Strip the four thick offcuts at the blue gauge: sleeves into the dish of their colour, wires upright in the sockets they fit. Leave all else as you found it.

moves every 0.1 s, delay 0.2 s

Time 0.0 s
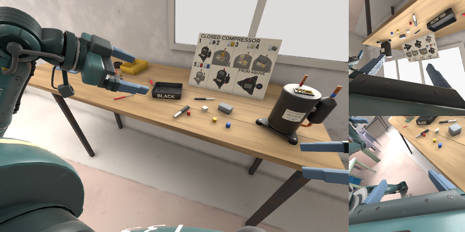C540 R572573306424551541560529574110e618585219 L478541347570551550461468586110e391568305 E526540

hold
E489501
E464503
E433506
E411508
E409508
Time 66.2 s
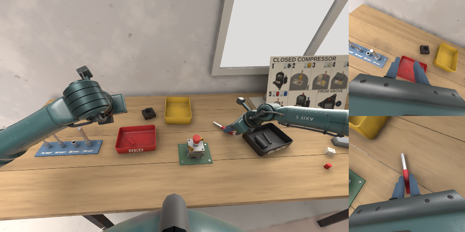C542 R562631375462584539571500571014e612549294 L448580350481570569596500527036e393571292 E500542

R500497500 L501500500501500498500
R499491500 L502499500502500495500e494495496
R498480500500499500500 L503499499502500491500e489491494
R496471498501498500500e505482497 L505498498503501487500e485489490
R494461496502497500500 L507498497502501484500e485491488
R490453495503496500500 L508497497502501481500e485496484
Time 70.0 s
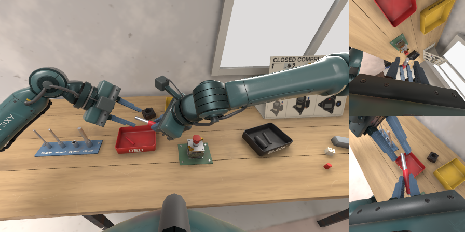C542 R486583336443572540536479591013e590524309 L474579339572567520536440571036e386575281 E500542

L507508501
L504505501
L502502501
hold
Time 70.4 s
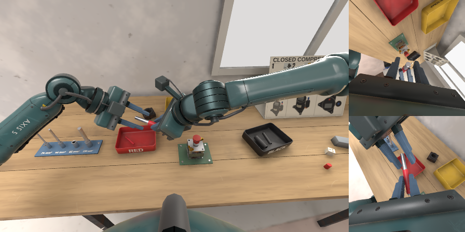C542 R486583336443572540536479591013e590524309 L477582340572567520536440571036e388577282 E500542

hold
L500500500500500500463
hold
hold
hold
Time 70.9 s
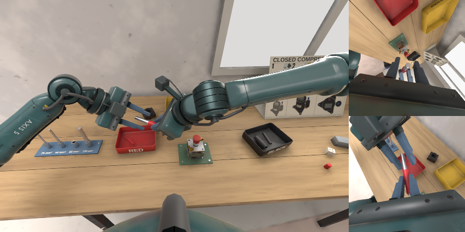C542 R486583336443572540536479591013e590524309 L478583340572567520536440571028e388577282 E500542

hold
hold
hold
hold
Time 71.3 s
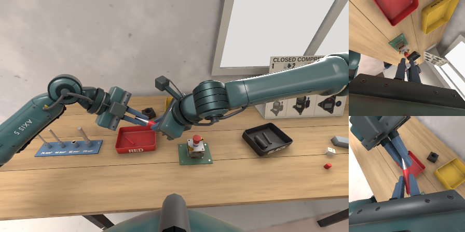C542 R486583336442572540536479591013e590524309 L478582340572567520536440571009e388577282 E500542

R501500500 L499500500
R503500499 L497499501
R506501498 L493499502
R511502497 L488498504
R518504495 L481497507
R518503494 L482496506
R518504494 L479496508
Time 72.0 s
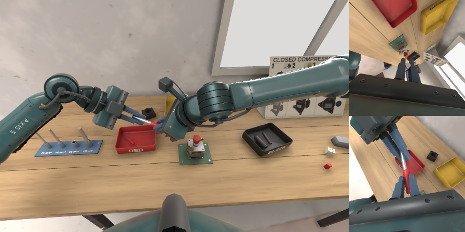C542 R489584335442572539536479591013e594525307 L474582341572567520536440571009e387576281 E500542

R517506495499500500500e514502491 L477494508501500500500
R510509501498501500500e507501496 L476488508505500501500
R499512508497501499500 L477482507509501503500
R484516517495501499500 L479476507512501506500
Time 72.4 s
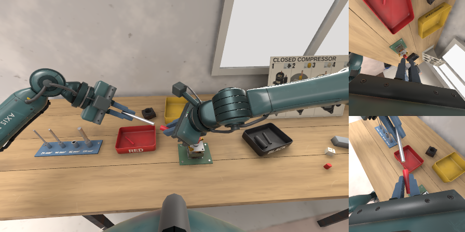C542 R496586334443572539537480591013e600526304 L464579345572566522536438570009e383573278 E500542

R473520524493502499500 L479473506515501507500
R466522529492503498500 L477475505517501509500
R463522531492503498500 L474480505517502510500
R461523532493503498500e449511518 L469487505516502511500
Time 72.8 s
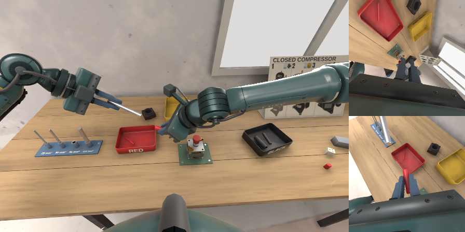C542 R486594343445577534539488591013e587529311 L455569347565567535544429555009e379567276 E500542

R461523532493503498500 L465493505515502512500
R463524530493503498500 L461497505515502513500
R467524528494503498500 L460499506514502514500
R473524523496502499500 L460500506513502515500
